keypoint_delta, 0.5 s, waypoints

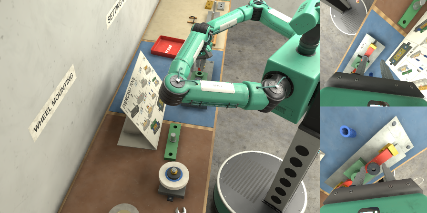R 236 1065 1424, 0 100 0, 68 0 74, 50. L 182 942 1212, 0 100 1, -98 0 -22, 40. Base. Camera 2056, 0 71 71, 100 0 0

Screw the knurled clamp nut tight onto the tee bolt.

R500501500553500522448500478 L500500500499500500499500500 B500500500
